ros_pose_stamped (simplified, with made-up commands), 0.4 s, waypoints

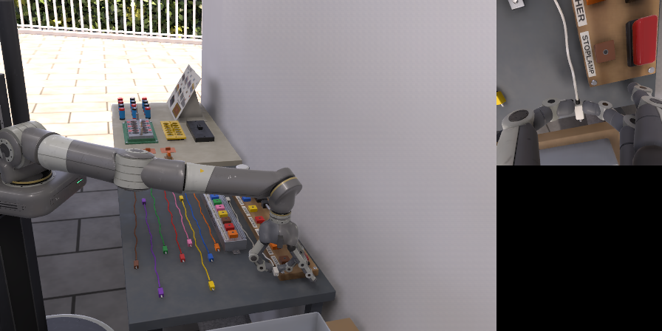R 824 8 53, 0 0 -100, 98 20 0, 10, tips 0 -19 157, 30 94 177, 0 14 159, -30 108 170. Base. Camera 910 -1108 863, -15 91 -39, 98 19 6
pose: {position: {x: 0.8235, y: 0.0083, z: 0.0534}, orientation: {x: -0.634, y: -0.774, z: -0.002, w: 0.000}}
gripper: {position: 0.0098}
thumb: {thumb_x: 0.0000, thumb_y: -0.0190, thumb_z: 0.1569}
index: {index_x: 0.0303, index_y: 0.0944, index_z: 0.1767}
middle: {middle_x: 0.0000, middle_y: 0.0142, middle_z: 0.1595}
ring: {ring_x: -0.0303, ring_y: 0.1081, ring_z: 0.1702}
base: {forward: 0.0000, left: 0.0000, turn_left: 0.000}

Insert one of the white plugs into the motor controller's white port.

pose: {position: {x: 0.7802, y: 0.0879, z: 0.1668}, orientation: {x: -0.662, y: -0.750, z: -0.012, w: 0.012}}
gripper: {position: 0.0000}
thumb: {thumb_x: 0.0000, thumb_y: -0.0151, thumb_z: 0.1555}
index: {index_x: 0.0303, index_y: 0.0943, index_z: 0.1768}
middle: {middle_x: 0.0000, middle_y: 0.0073, middle_z: 0.1561}
ring: {ring_x: -0.0303, ring_y: 0.1079, ring_z: 0.1706}
